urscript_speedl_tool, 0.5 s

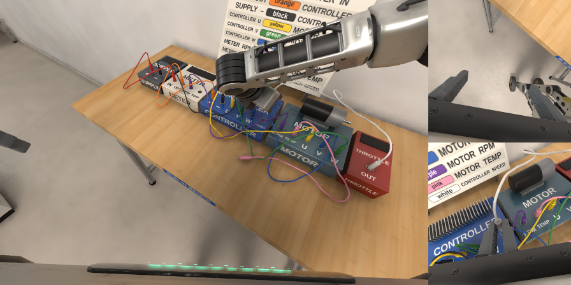R 154 333 387, 57 68 46, 63 0 -78, 11. L -420 269 196, 4 98 19, 98 0 -18, 110. Base. Head 2 54. Camera 484, 0 81 58, 100 0 0

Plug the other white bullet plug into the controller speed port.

speedl(in_tool([-0.066, -0.003, 0.066, 0.05, 0.08, -0.05]), a=5) # right
rq_move(255) # right
speedl(in_tool([0.000, 0.000, 0.000, 0.00, 0.00, 0.00]), a=5) # left
rq_move(0) # left
set_base([0.000, 0.000, 0.000])
set_head([0.00, 0.00])
